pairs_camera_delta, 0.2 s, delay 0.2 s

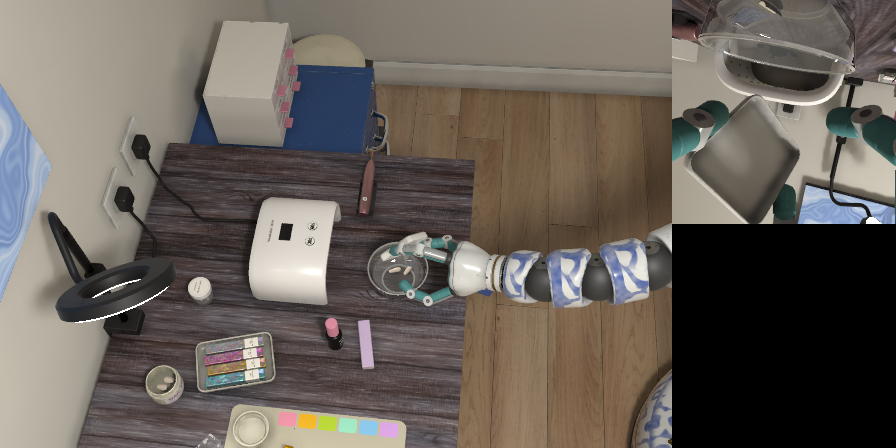R 124 65 1455, -86 -10 50, -46 57 -68, 74, tips 0 -50 147, 35 20 146, -39 23 147. Camera 1382, -9 -53 -85

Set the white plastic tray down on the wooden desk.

position x=+2 y=-21 z=+6 rotation rx=-17.6 ry=+3.0 rz=+10.3 grip=-15 thumb thumb_x=+0 thumb_y=+3 thumb_z=-1 index index_x=+0 index_y=+0 index_z=+0 middle middle_x=+3 middle_y=-3 middle_z=-1
